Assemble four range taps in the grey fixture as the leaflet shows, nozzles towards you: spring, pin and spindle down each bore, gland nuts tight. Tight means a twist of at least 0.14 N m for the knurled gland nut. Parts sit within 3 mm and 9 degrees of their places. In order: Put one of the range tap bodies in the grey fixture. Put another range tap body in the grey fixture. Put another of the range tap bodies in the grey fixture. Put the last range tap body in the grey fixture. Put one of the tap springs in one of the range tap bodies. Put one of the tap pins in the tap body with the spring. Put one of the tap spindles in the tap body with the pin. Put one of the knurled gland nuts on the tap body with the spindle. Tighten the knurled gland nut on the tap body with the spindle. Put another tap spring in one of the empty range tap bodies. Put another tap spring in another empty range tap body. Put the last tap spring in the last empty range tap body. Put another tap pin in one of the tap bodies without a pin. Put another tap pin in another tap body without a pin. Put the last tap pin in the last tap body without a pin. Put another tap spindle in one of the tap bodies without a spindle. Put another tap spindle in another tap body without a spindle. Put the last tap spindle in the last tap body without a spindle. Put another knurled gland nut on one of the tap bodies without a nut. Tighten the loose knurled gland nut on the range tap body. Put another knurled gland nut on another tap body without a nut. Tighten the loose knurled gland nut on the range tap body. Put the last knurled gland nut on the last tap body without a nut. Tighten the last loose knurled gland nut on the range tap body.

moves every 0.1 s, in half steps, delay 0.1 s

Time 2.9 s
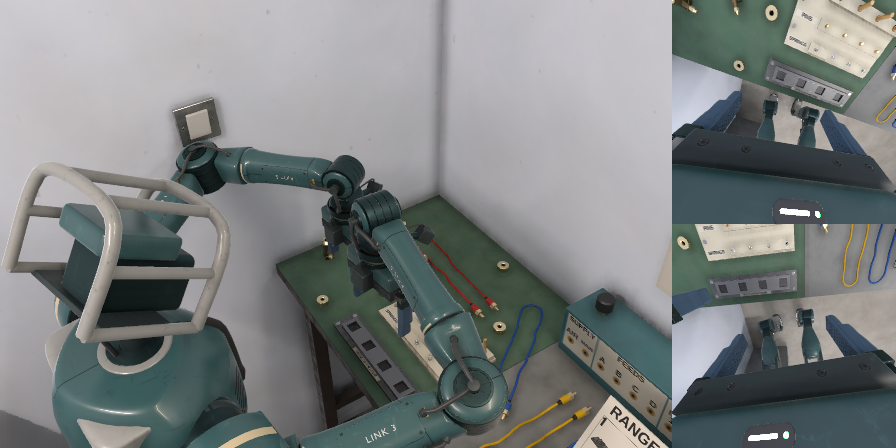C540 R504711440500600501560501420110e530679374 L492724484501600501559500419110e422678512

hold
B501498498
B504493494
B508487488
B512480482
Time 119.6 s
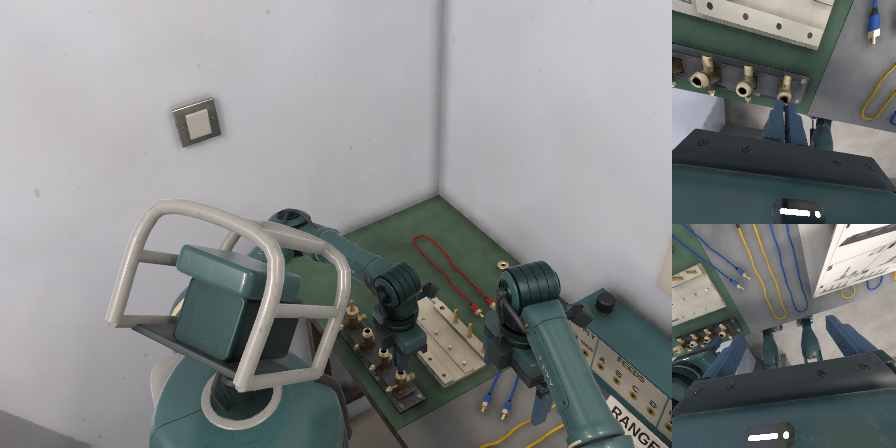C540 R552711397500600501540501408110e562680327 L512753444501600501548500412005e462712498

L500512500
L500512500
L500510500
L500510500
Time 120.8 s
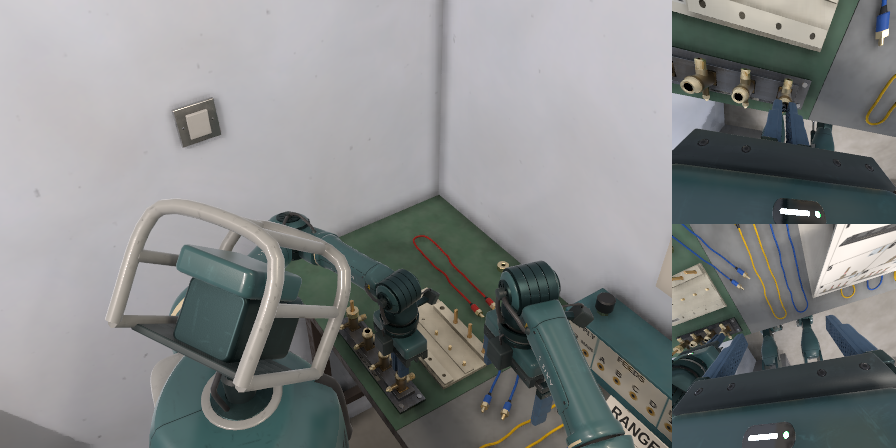C540 R552711397500600501540501408110e562680327 L512758444501600501548500412012e461714498

hold
hold
L501498502
L502490503500500500506
L505476508
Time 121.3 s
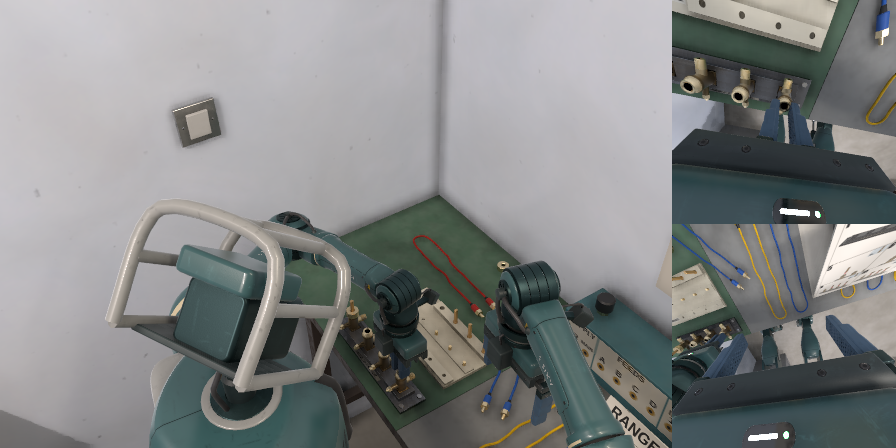C540 R552711397500600501540501408110e562680327 L512757444501600501548500412015e461714498

L517476527
L535492551
L546508570
L552516579
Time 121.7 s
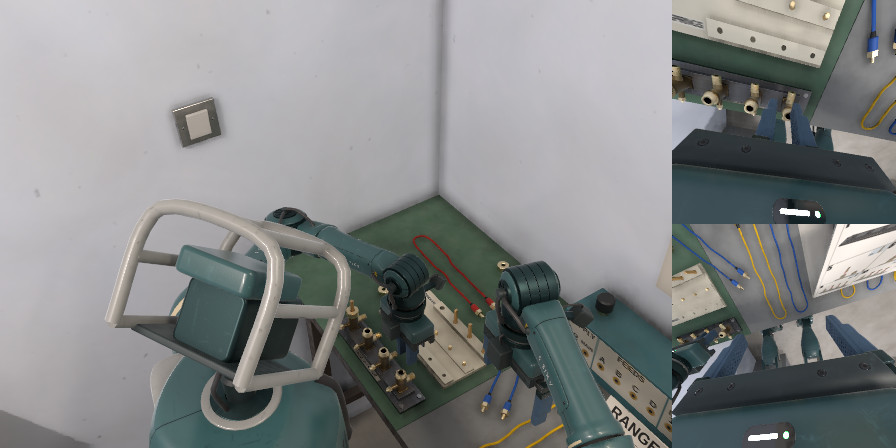C540 R552711397500600501540501408110e562680327 L517754452500600500548500412020e460712499

L551520581
L550522580
L547526575
L544528567
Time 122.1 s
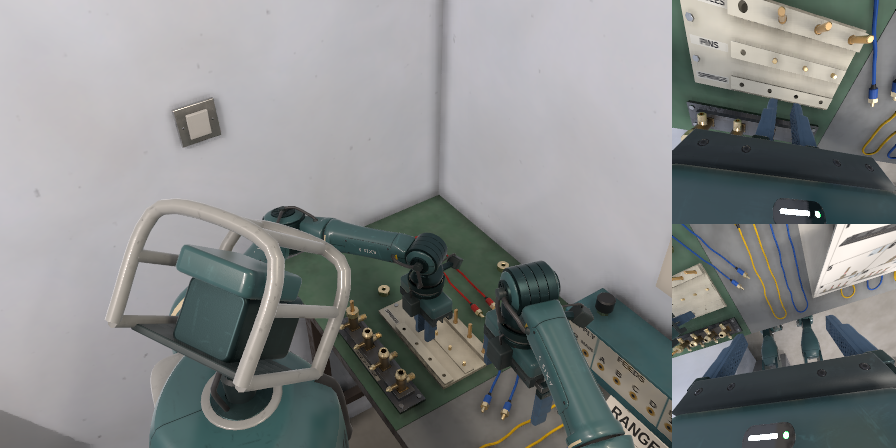C540 R552711397500600501540501408110e562680327 L527759469500600500548500412020e459711499

L535530551
L518530529
L507524512
hold
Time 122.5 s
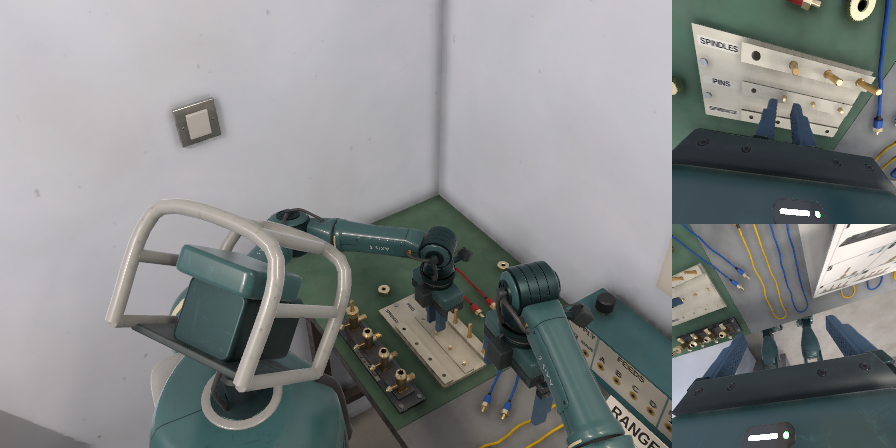C540 R552711397500600501540501408110e562680327 L533765478500600500548500412020e461713498

L500504500
hold
hold
L502508499
L502516499
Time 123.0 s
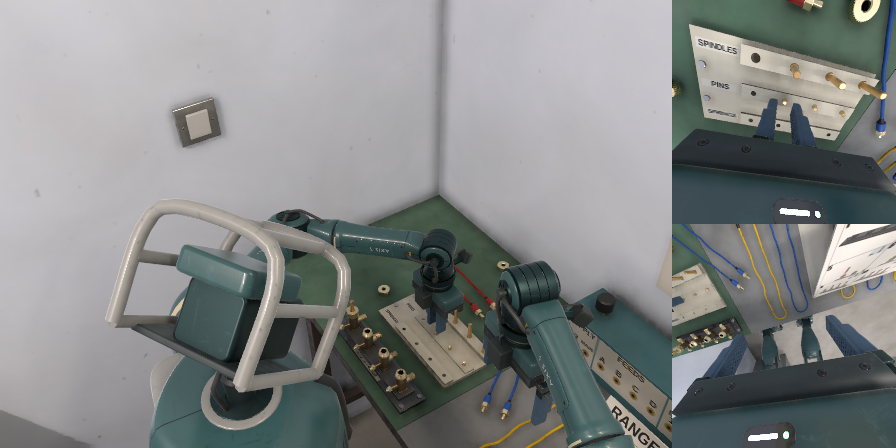C540 R552711397500600501540501408110e562680327 L533766478501600501548500412020e461713498

L499520498
L500518500
L500514500
L500510500
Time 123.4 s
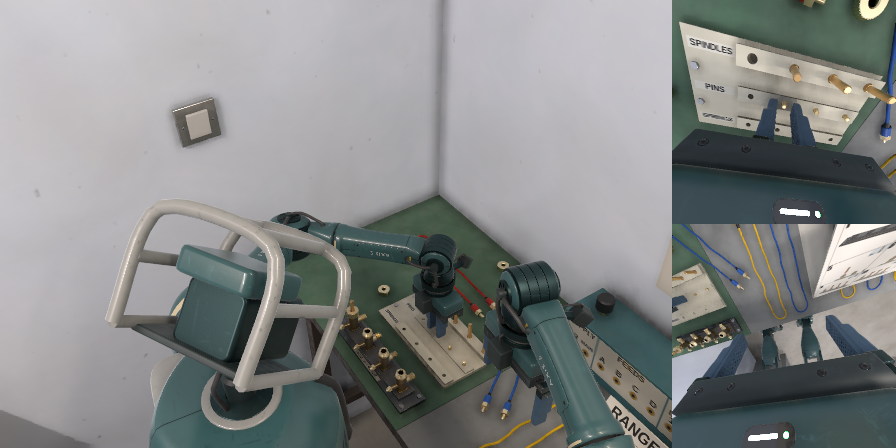C540 R552711397500600501540501408110e562680327 L533769478501600501548500412020e461714498

hold
L500502500
L500500500499500498486
hold
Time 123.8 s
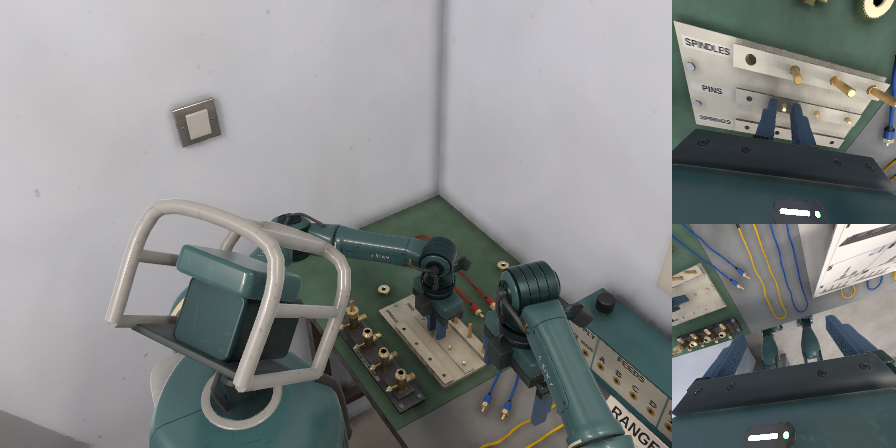C540 R552711397500600501540501408110e562680327 L533771478501600501548500412020e461715498

L500500500500500500500
hold
L500498500
L500484500
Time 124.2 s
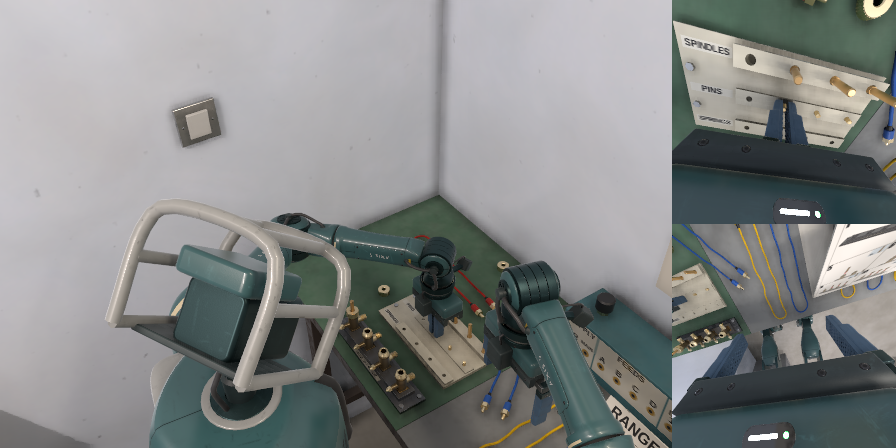C540 R552711397500600501540501408110e562680327 L533771478501600500548500412006e461715498

L497470499
L479456497
L457450492
L433450488
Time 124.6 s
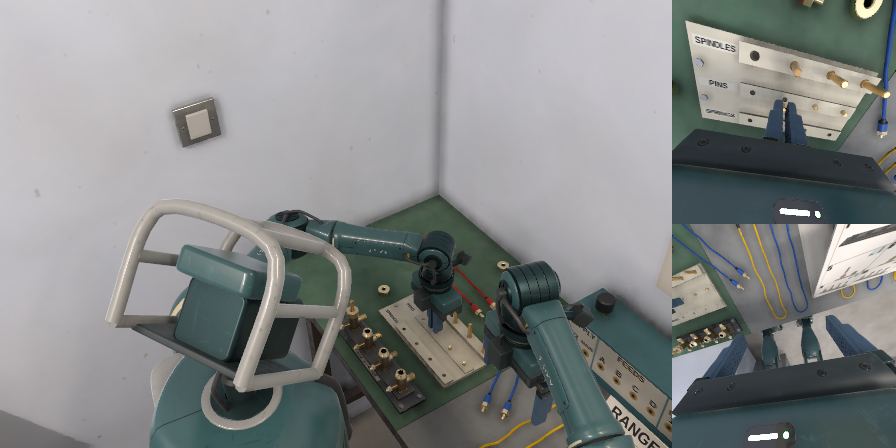C540 R552711397500600501540501408110e562680327 L532765478501600500548500412006e460713499

L416456487
L406462486
L403466485
L409472484
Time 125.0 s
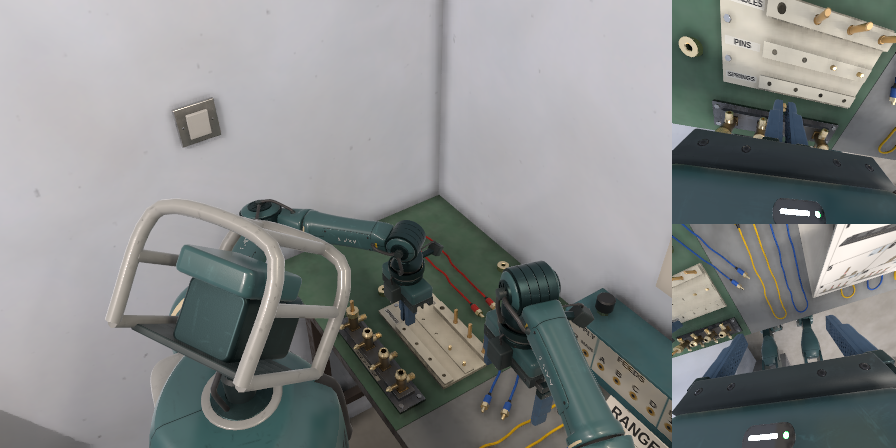C540 R552711397500600501540501408110e562680327 L516756475502600501548500412006e446707502

L419482484
L440500488
L462512493
L483512496
